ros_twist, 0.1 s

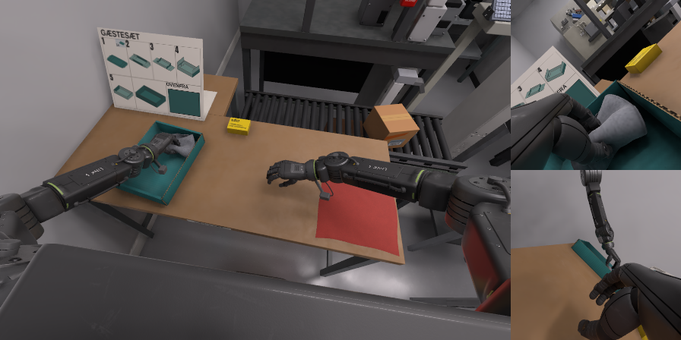R 450 -10 852, 0 44 -90, 0 90 44, 29, tips 13 19 104, 17 61 105, 4 61 106, -10 61 102, -23 63 92. L 554 376 836, 40 -8 -91, -90 18 -41, 12, tips 14 -25 106, 18 -50 106, 3 -49 105, -10 -47 102, -23 -43 92. Base. Head 8 59. Camera 121 11 1472, 51 7 -86, 14 -99 0

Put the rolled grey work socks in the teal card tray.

right_twist: {linear: {x: 0.000, y: 0.000, z: 0.000}, angular: {x: 0.00, y: 0.00, z: 0.00}}
right_gripper: {position: 0.030}
right_thumb: {thumb_x: 0.000, thumb_y: 0.000, thumb_z: 0.000}
right_index: {index_x: 0.000, index_y: 0.000, index_z: 0.000}
right_middle: {middle_x: 0.000, middle_y: 0.000, middle_z: 0.000}
right_ring: {ring_x: 0.000, ring_y: 0.000, ring_z: 0.000}
right_little: {little_x: 0.000, little_y: 0.000, little_z: 0.000}
left_twist: {linear: {x: 0.019, y: -0.005, z: -0.015}, angular: {x: 0.00, y: 0.00, z: 0.00}}
left_gripper: {position: 0.000}
left_thumb: {thumb_x: 0.000, thumb_y: 0.000, thumb_z: 0.000}
left_index: {index_x: 0.000, index_y: 0.000, index_z: 0.000}
left_middle: {middle_x: 0.000, middle_y: 0.000, middle_z: 0.000}
left_ring: {ring_x: 0.000, ring_y: 0.000, ring_z: 0.000}
left_little: {little_x: 0.000, little_y: 0.000, little_z: 0.000}
cmd_vel: {linear: {x: 0.000, y: 0.000}, angular: {z: 0.00}}
head: {pan: 0.00, tilt: 0.00}
